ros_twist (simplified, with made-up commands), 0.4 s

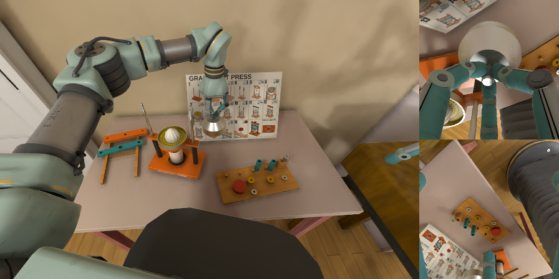R 333 -371 340, 0 0 -100, -64 77 0, 142, tips 0 -82 147, 71 41 147, -71 41 147. L 588 97 214, 1 0 -100, 26 -96 1, 7, tips 0 10 145, 10 -5 146, -12 -7 146. Base. Camera 104 14 599, 67 14 -73, 20 -98 0

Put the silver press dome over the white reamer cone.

right_twist: {linear: {x: 0.000, y: -0.001, z: 0.000}, angular: {x: 0.00, y: 0.00, z: 0.00}}
right_gripper: {position: 0.142}
right_thumb: {thumb_x: 0.000, thumb_y: 0.000, thumb_z: 0.000}
right_index: {index_x: 0.000, index_y: 0.000, index_z: 0.000}
right_middle: {middle_x: 0.000, middle_y: 0.000, middle_z: 0.000}
left_twist: {linear: {x: -0.079, y: 0.198, z: 0.148}, angular: {x: 0.00, y: 0.00, z: 0.33}}
left_gripper: {position: 0.023}
left_thumb: {thumb_x: 0.000, thumb_y: 0.003, thumb_z: 0.003}
left_index: {index_x: -0.003, index_y: -0.005, index_z: 0.000}
left_middle: {middle_x: 0.000, middle_y: 0.000, middle_z: 0.000}
cmd_vel: {linear: {x: 0.000, y: 0.000}, angular: {z: 0.000}}
